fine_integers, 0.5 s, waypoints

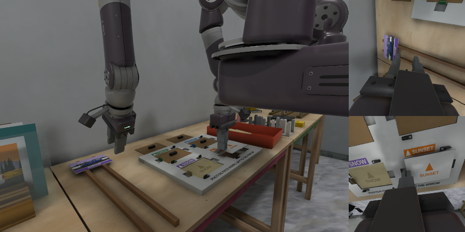R 285 -87 52, 0 -1 -100, 0 -100 1, 1. L 441 246 111, 48 -8 -88, -88 -1 -48, 34. Base. Camera -60 475 300, 71 -67 -20, -69 -72 -3
28484,-8712,5178,31363,-33,-25,148,44139,24626,11056,-19636,19832,-5829,3427,0,0,0

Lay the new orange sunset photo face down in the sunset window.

28361,-8717,5122,31370,-22,6,48,44558,24710,10976,-19580,19600,-5714,3427,-9,7,-1
